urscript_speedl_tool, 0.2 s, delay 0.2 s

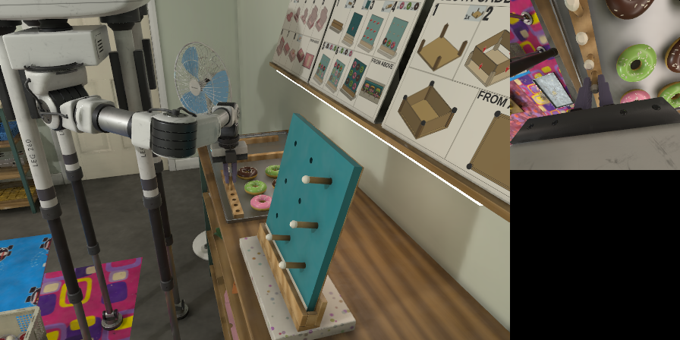R -92 567 1098, 0 100 1, 98 0 21, 13. Base. Camera 1430, -1 44 90, 100 2 0

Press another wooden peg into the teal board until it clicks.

speedl(in_tool([-0.150, 0.007, -0.167, -0.44, 0.29, 0.27]), a=5)
rq_move(255)
set_base([0.000, 0.000, 0.00])
